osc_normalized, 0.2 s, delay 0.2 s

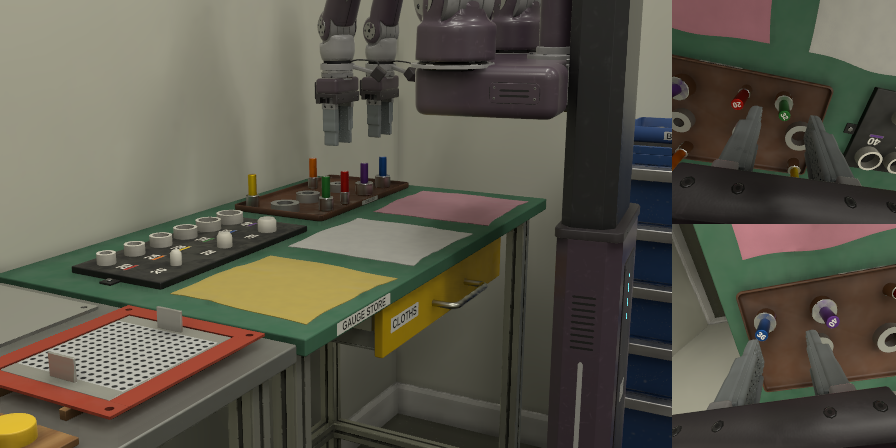R 395 -349 982, 1 0 -100, 9 100 0, 45. L 393 -112 996, -1 1 -100, 9 100 1, 45. Base. Camera -363 1575 1262, 40 -89 -23, -91 -41 -1

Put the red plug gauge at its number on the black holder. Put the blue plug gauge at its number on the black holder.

[0.014, -0.073, -0.071, -0.007, -0.003, -0.008, 0.05, 0.017, -0.128, -0.090, 0.000, 0.000, 0.000, 0.04, 0.000, 0.000, 0.000]
